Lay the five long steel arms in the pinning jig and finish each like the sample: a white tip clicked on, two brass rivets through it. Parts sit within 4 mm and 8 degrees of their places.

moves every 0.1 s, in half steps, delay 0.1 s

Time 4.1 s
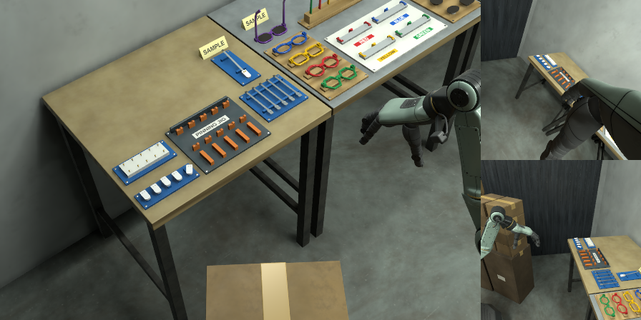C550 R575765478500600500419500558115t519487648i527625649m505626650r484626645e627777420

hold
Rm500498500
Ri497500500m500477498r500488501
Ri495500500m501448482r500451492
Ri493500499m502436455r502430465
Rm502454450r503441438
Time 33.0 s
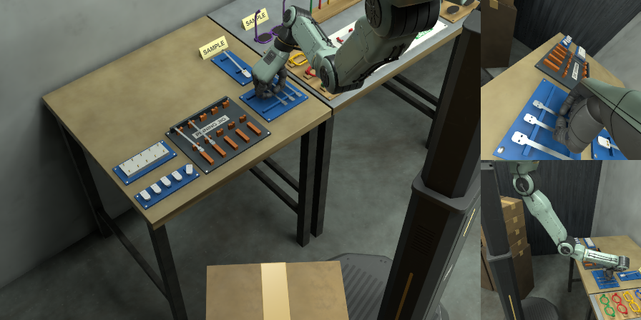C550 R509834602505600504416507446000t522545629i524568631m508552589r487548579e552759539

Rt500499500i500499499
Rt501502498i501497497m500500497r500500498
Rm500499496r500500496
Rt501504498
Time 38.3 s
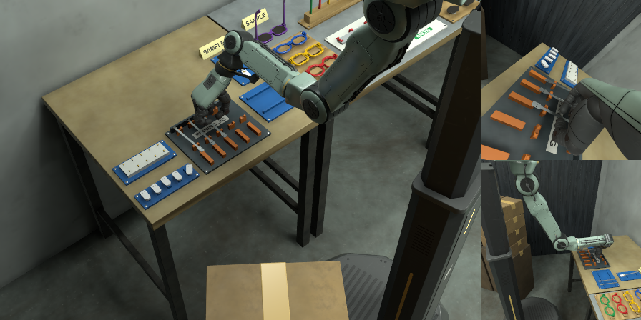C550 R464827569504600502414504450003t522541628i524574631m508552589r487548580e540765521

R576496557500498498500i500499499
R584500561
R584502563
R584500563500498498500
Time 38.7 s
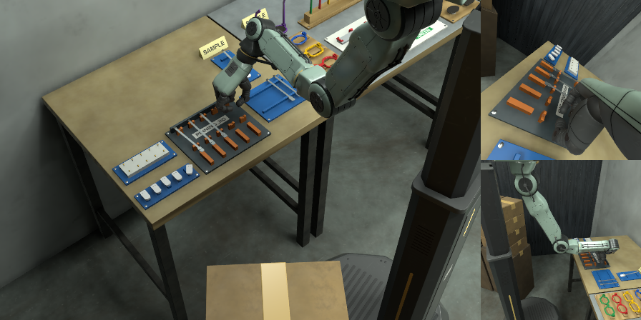C550 R481826581504600502414504449003t522541628i524573631m508552589r487548580e545764525

R584500563502498496500
R584500563502498496500
R584500563
R580500561502498498500
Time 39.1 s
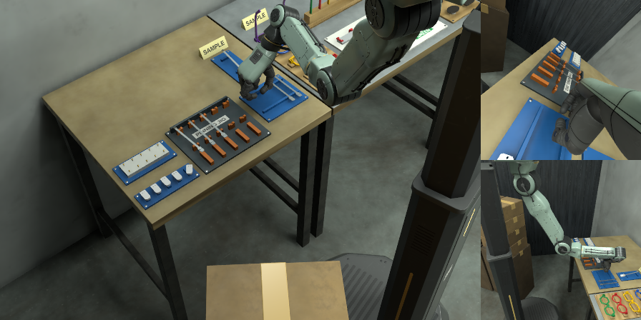C550 R500826595504600503415505447003t522541628i524573631m508552589r487548580e550762532

R574504555
R551510540
R527514523
R510510508
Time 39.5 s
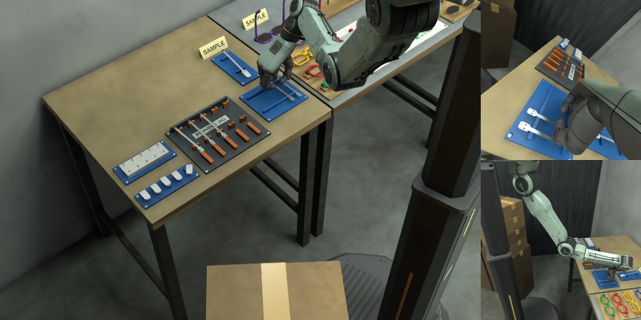C550 R514828606505600503416506447003t522541628i524573631m508552589r487548580e554758541

R502502502
R500500498500498498500
hold
hold
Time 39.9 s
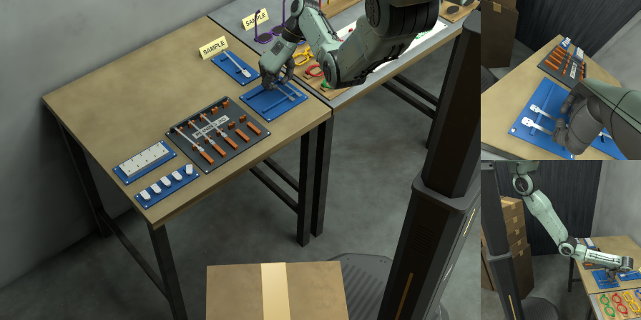C550 R514828606506600504416507446003t522541628i524573631m508552589r487548580e555757542

R500512500
R498522500
R498524500
R500520502
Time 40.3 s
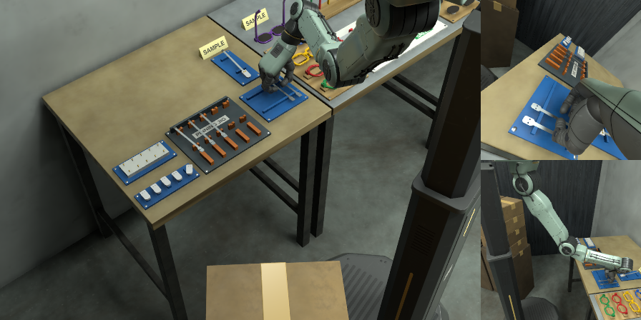C550 R514831606506600504416507446003t522541628i524573631m508552589r487548580e554757543

R500512500
hold
hold
Rt500501500i500498500
Rt500504500i500495500
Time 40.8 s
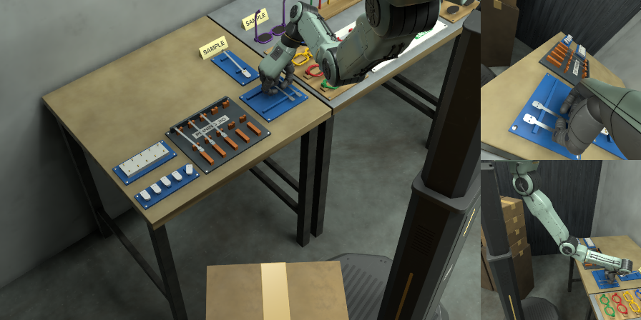C550 R514834606506600504416507446003t522541628i524573631m508552589r487548580e554756544

hold
Rt500504500i500495500
Rt500503500i500495500
Rt500503500i501495500
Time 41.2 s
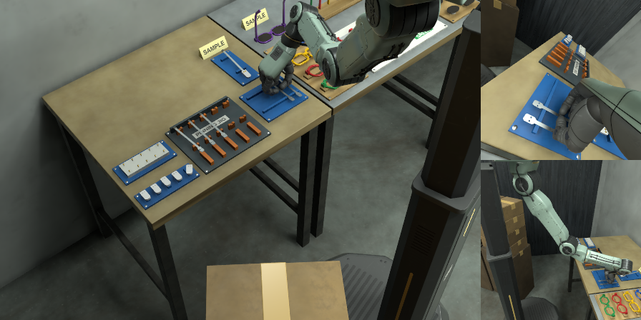C550 R514834606506600504416507446000t522544628i524569631m508552589r487548580e554756544

Rt500499500i500499499
Rt501501498i501498497m500501498r500500498
Rt501502498m500500496r500500496
Rt501504498i501497499
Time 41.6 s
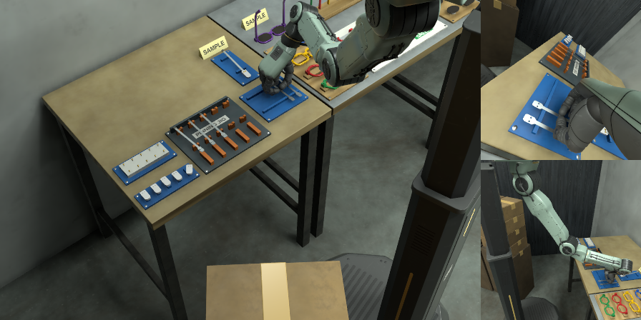C550 R514834606506600504416507446000t522545629i525566630m508552589r487548579e554756543

Ri500498500m500500496r500500496
Rm500500496r500500497
Rm500500496r500500497
R500500500t500502500m500500496r500501497
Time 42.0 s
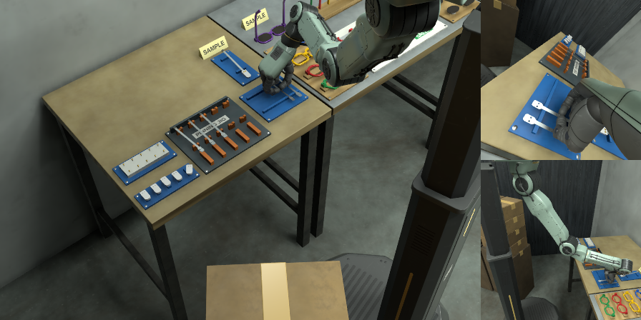C550 R514833606506600504416507446000t523547627i525565630m508552583r487549574e554756544

R500488500i500497499m500500496r500501497
R496474498
R480466485t500503499m500501498r500501498
R461468469
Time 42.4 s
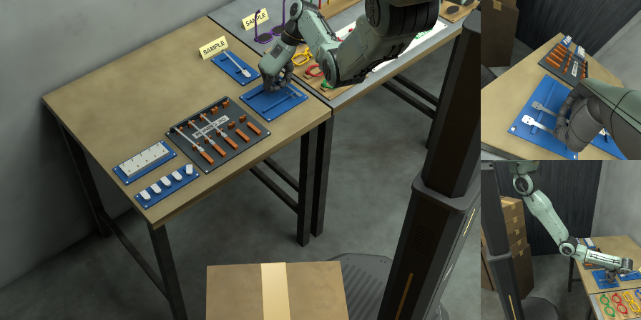C550 R514831606506600504416507446000t522546628i525564630m508552579r487550571e554757543

R438480454
R420494443498500502500
R414500439
R416502437
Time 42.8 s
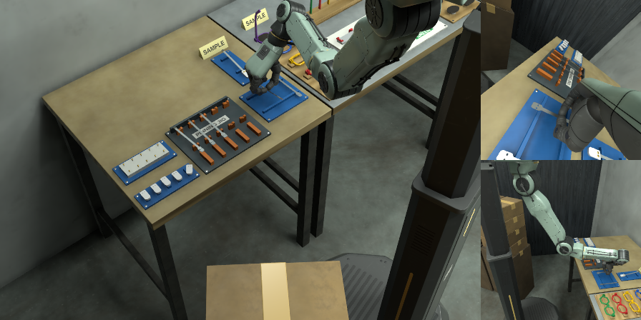C550 R501826597505600504416507446000t522547628i525564630m508553578r487550569e550761535

R416500437
R416500437500500504500
R420500441
R426502445
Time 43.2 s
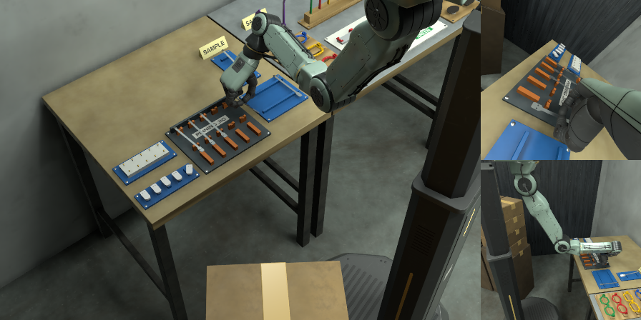C550 R482826583505600503416506446000t522547628i525564630m508553578r487550569e545763527

R445506460498500502500
R469510477
R486506492
hold
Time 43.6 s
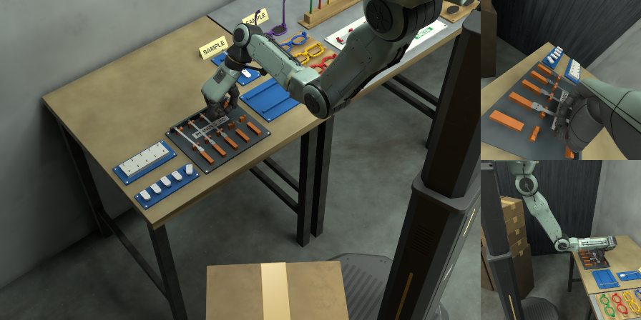C550 R470828574504600503416505446000t522547628i525564630m508553578r487550569e541764524

hold
hold
R500510500500508502500
R500518500500514502500
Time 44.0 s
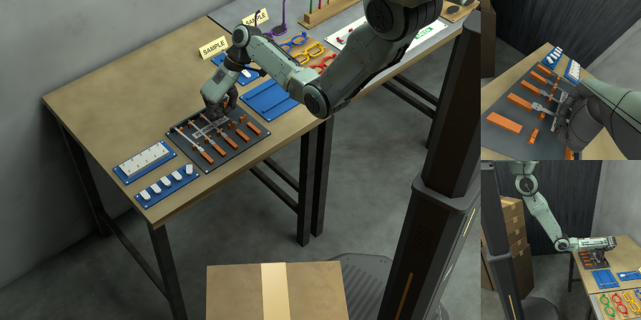C550 R470828574504600502416505446000t522547628i525564630m508553578r487550569e541764524

R502518500500510500500
R502516500i500499500
Rt500501500
Rt500499500i500501500
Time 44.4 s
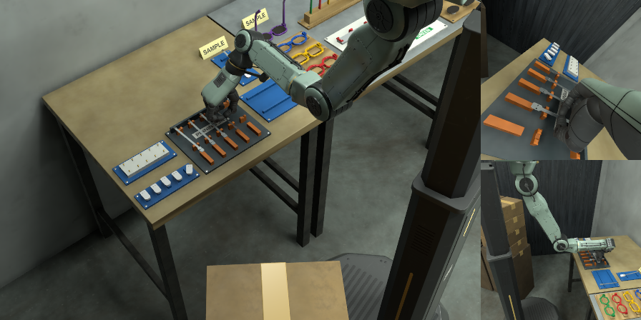C550 R470831574503600502412504452000t522547628i525564630m508553578r487550569e542765522

hold
Rt500498500i500501500
R500504500i500501500
Rt500496501i499503500
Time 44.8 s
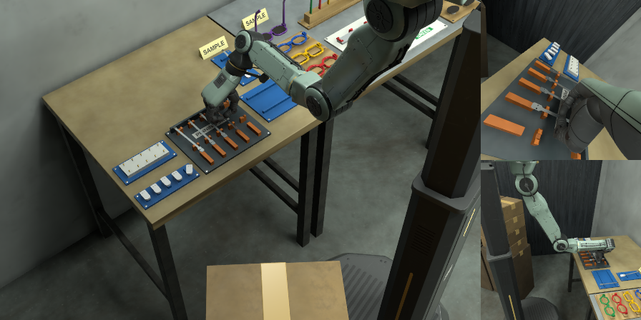C550 R470831574503600502412504452000t522546628i525565630m508553578r487550569e542765522

Rt501494501i499507500m500499503r500499503
Rt501494500m500500503r500499506
Rt500498500m500497506r500499507
Rm500500508r500499506
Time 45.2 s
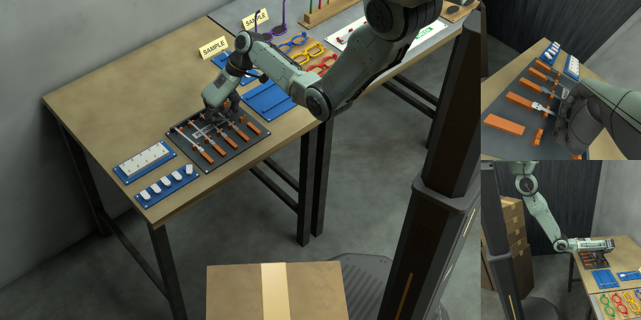C550 R470832574504600502412504452003t523540629i524570630m508553580r487549572e542765522

Ri500502501m500500506r500499504
Rt500501500m500502504
Rm500500503r500500502
Ri499502501m500500502
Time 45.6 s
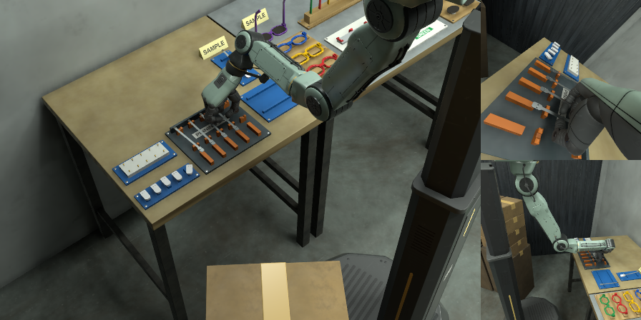C550 R470832574503600502412504452003t522540629i524571630m508552588r487548579e542765523

R500498498
R500488498i499502501
R502476502i499502501
R518472515i500499500
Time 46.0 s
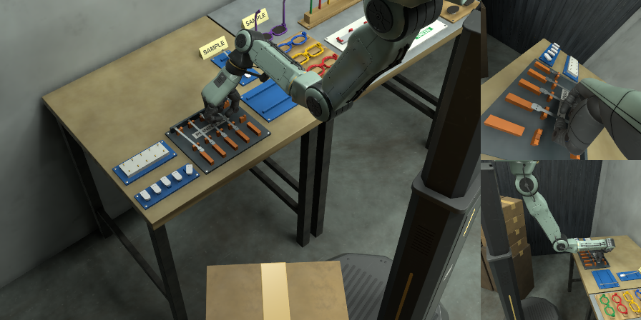C550 R470830574503600502413504452003t522541628i524573631m508552589r487548580e543765522

R537476529500498500500
R559486544
R574496555498498500500
R580502559498498500500
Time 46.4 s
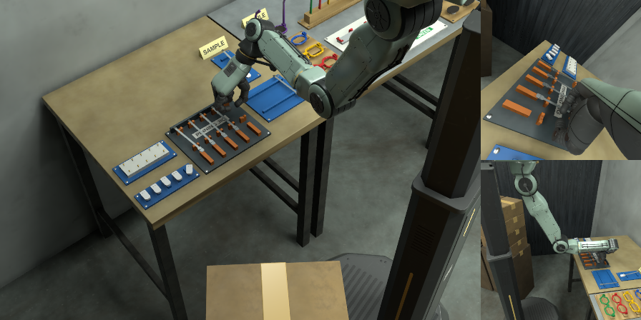C550 R478826579503600503413504451003t522541628i524572631m508552589r487548580e545765524

R580500561500496500500
R580500561500496500500
R582500559
R582498559500498500500
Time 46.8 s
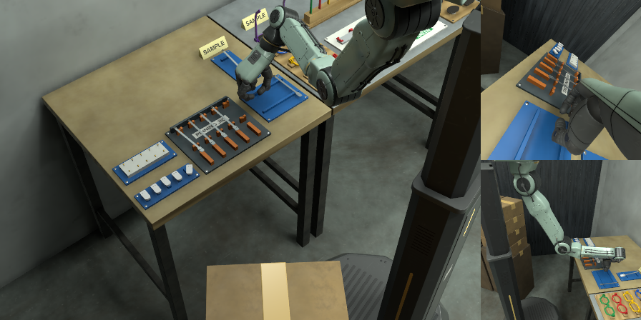C550 R498826594502600501414502449003t522541628i524572631m508552589r487548580e550762532

R580500559500496500500
R576502559
R568504552500498498500
R547508536
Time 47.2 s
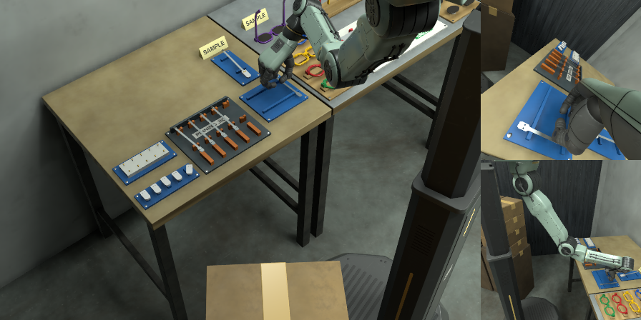C550 R515826607501600501415501447003t522541628i524572631m508552589r487548580e555757543

R525512519
R510510506
hold
hold
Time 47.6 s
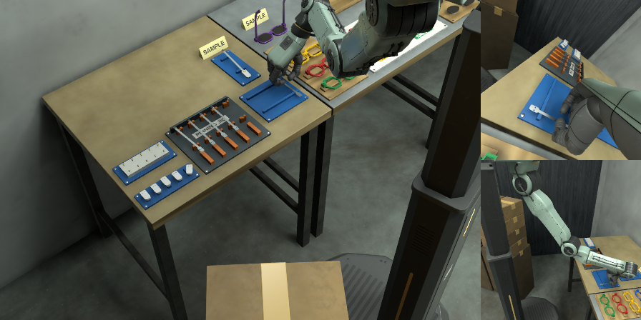C550 R520828611501600501415502447003t522541628i524572631m508552589r487548580e557754548

R500512498500498500500
R500524498
R500524500
R500520500
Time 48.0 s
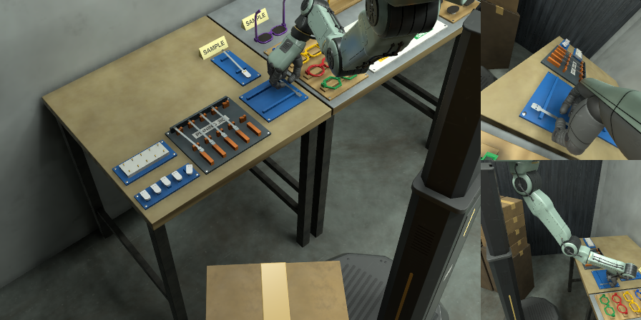C550 R520832611501600501416502446003t522541628i524572631m508552589r487548580e557753549

R500510500
hold
hold
Rt500501500i500498500
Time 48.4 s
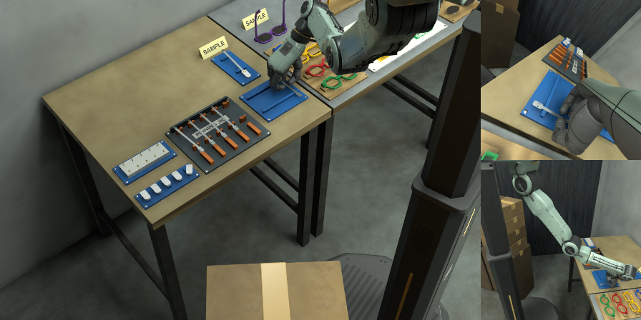C550 R520833611501600501416502446003t522541628i524572631m508552589r487548580e557752550

Rt500504500i501495500
Rt500504500i501495500
Rt500504500i501495500
Rt500503500i500495500
Rt500503500i500495500
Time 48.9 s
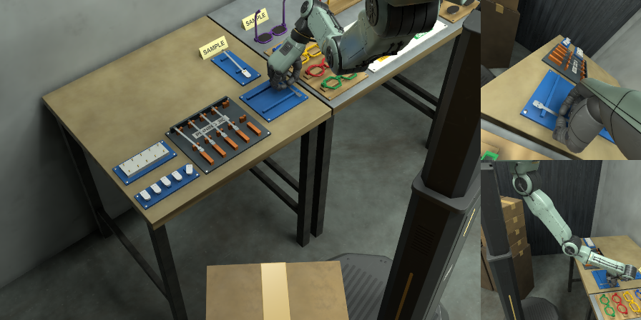C550 R520833611501600501416502446000t522545628i525567631m508552589r487548580e557752550

Rt500500499i500499499
R500502500t501502498i501497497m500500498r500500497
Rm500500496r500500496
Rt501504499
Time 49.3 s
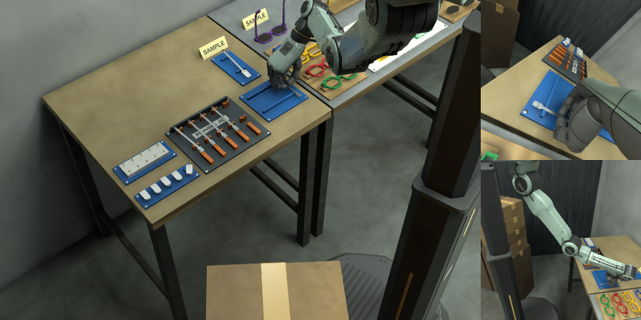C550 R520833611501600501416502446000t522545628i525565631m508552589r487548579e557752550

Rt500503499i500497499m500500496r500500496
Rm500500496
Rm500500496r500500497
R500500500m500500496r500501497
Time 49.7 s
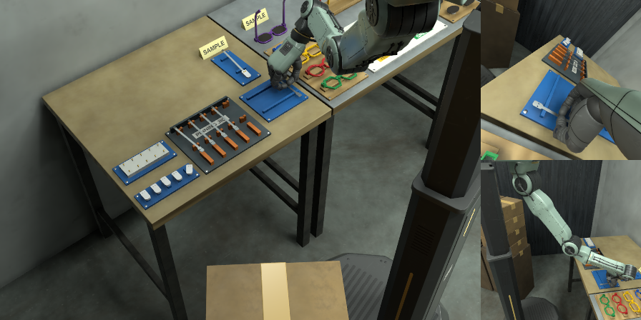C550 R520833611501600501416502446000t522546628i525565630m508552583r487548574e557752550

R500490500
R496476496m500501497r500501497
R482466487
R465468473r499501498
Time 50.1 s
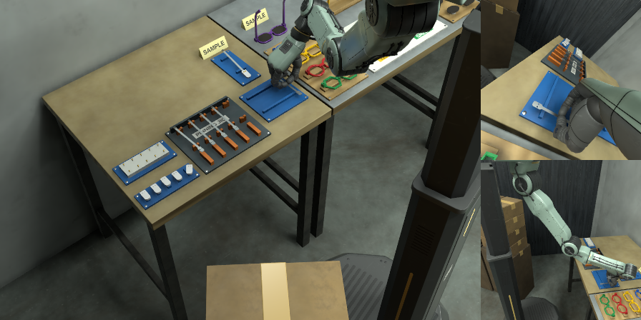C550 R520832611501600501416502446000t522546628i525564630m508552580r487549571e557753548

R443480458
R426494447
R418500441
R418500441
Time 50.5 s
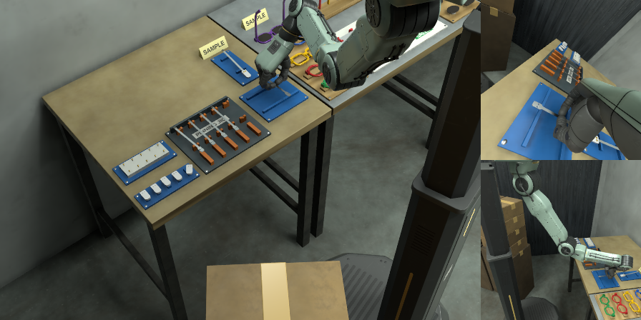C550 R508826602502600501416502446000t522546628i525564630m508553578r486550569e553758540

R420500441
R420500441
R424502443
R432504450
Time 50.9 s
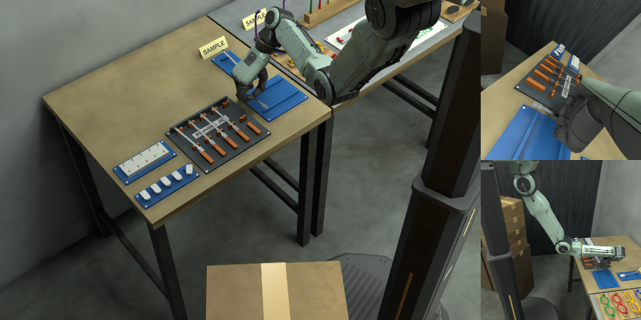C550 R490826589502600501416502446000t522546628i525564630m508553578r486550569e548762531

R449506464
R471508479
R488506492
R498502498
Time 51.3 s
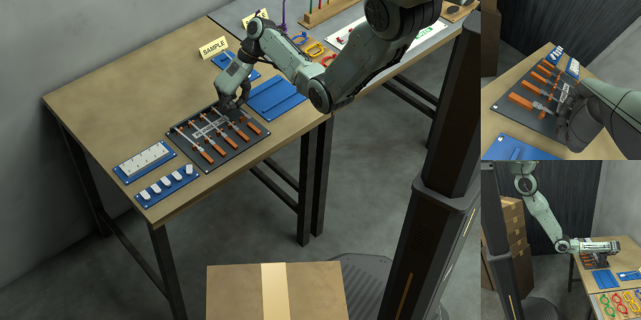C550 R479827581502600501416502446000t522546628i525564630m508553578r486550569e544763527

hold
hold
R500508500500502500500
R500516500
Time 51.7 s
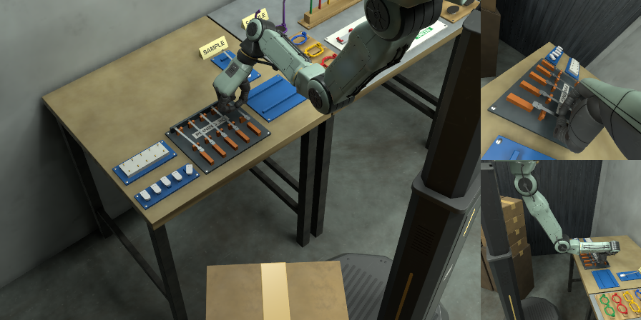C550 R479828580501600501416502446000t522546628i525564630m508553578r486550569e544763527

R502518500500502500500
R500516500
R500510500t500501500i500499500
Rt500499500i500501500
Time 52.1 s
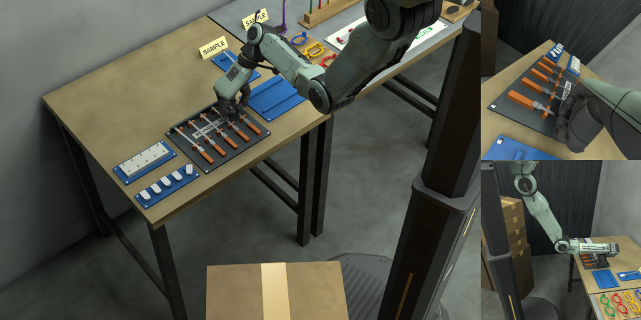C550 R479831581502600501415502447000t522546628i525564630m508553578r486550569e544763527

hold
Rt500499500i500502500
Rt500498500
Rt500496500i499504500
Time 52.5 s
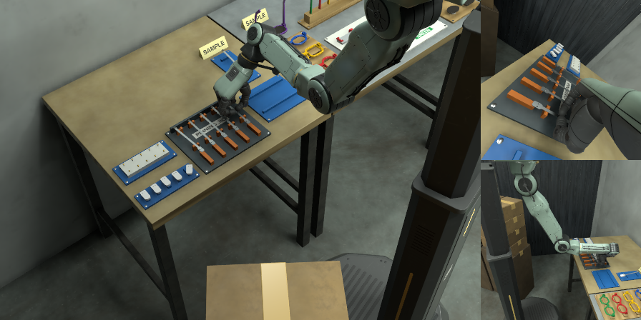C550 R479832581502600501415502447000t522545627i525565630m508553578r486550569e544763527

Rt500494500i499506500m500499503r500499503
Rt500495501m500499507r500499506
Rt500498501i499504501m500500507r501499507
Rt500501501m500500503r501499506
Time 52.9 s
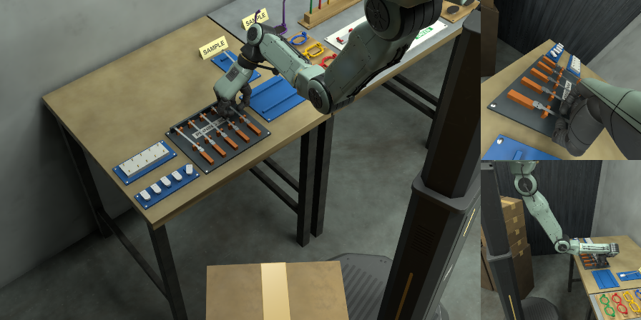C550 R479832581502600501415502447003t522539628i524571630m508552583r486549573e544763527

Rm500500503r500499505
Rm500500503
Rr500500502
Rm500500503
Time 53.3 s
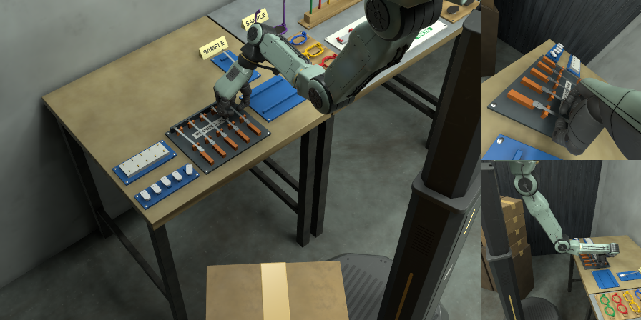C550 R479832581501600501415502447002t522541629i524572631m508552587r486548579e544763527

R500498500i500501500
R498486498
R496474494t500498500i500502500
R485470479t500497500i500503500
R469474459
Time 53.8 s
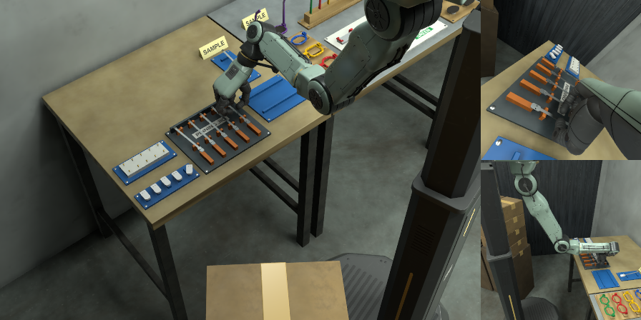C550 R478829580501600501415502447003t522540629i524573631m508552589r487548580e545764526

R450486438500498500500
R439496424
R435500418500498500500
R435500418500498500500
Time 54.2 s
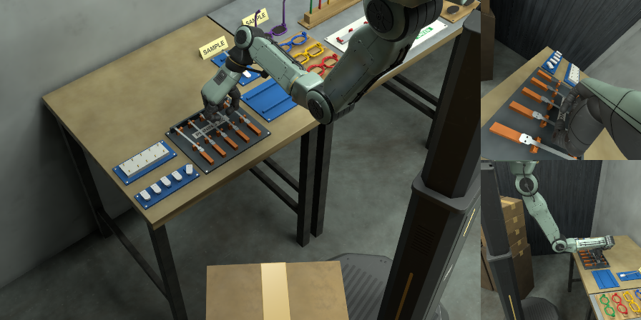C550 R468825568502600501416502447007t522538629i524575631m508552589r487548580e543766520

R437500418500498500500
R435500418
R435500418498498502500
R435500418498496502500
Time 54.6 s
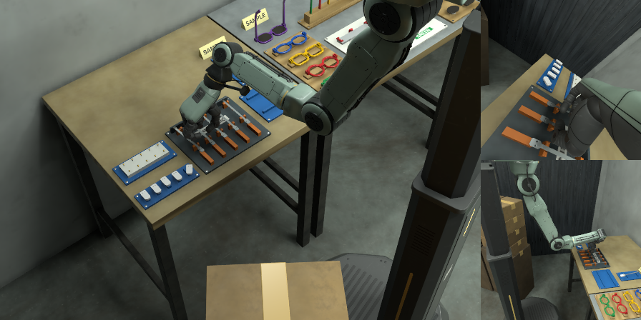C550 R454825549503600502416503445007t522538629i524575631m508552589r487548580e540767512

R435500418
R437500418500498500500
R435500418
R435500418500498502500
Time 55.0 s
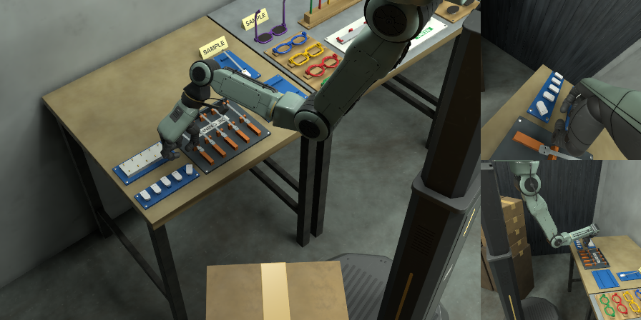C550 R440825531503600502418504444007t522538629i524575631m508552589r487548580e534766507

R435500418
R435500418500498502500
R437500422
R444502428500498500500
